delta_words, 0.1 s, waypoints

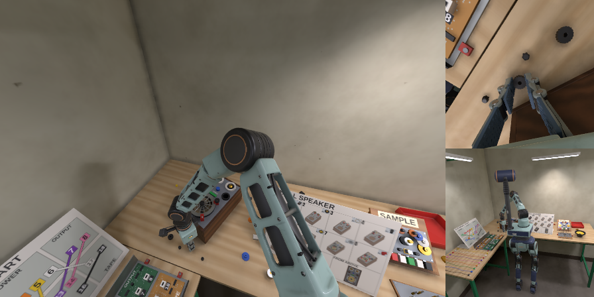R -152 751 314, 0 100 1, -59 0 81, 23. Base. Head 17 35. Camera 1575, 0 57 82, 100 0 0

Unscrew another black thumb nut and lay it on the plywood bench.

R down 2 tipaway 0 open 13 B500501500
